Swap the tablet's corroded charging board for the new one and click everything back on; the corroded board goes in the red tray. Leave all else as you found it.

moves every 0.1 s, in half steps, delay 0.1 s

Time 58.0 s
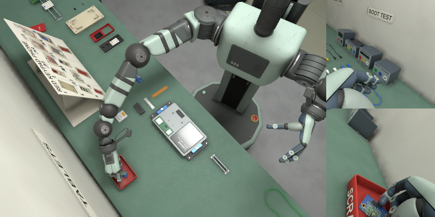C567 R455763295518594470511468406010t514523590i515555592m506538553r491536546e473703393 L576687305414549484475488596080t513510603i518411604m503411605r489410602e671669330

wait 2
Rt500501499i500497498
Rt499500500i500499500
Rt500499500i500501500
R502496504
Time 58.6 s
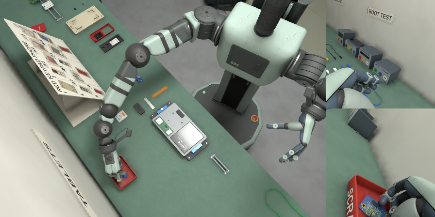C567 R455763295518594470511468406010t514523590i515555592m506538553r491536546e473703393 L576687305414549484475488596080t513510603i518411604m503411605r489410602e671669330

Rt500498500i500502500
R501498502t500497500i500504500m500500501r500499501
Rt499494500i499506499m500499504r500499504
Rt500495500m500498506
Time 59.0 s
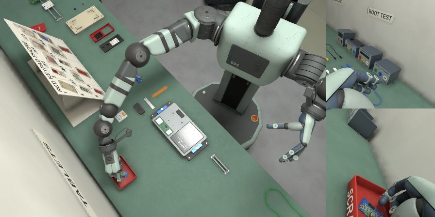C567 R455763295518594470511468406013t514521590i515557592m506538553r491536546e473703393 L576687305414549484475488596080t513510603i518411604m503411605r489410602e671669330

Rt500495500m500499506r500499504
Rm500500505r500499505
Rt500497500m500500504
Rr500499504
